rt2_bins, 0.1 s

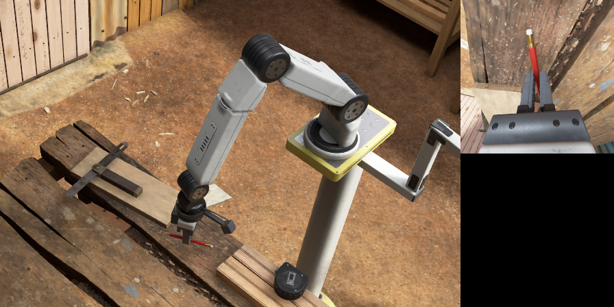R 477 -114 56, -1 0 -100, 90 45 0, 7. Camera 1347 588 1519, -57 -40 -72, -66 74 11

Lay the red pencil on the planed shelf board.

0 123 112 136 129 129 123 254
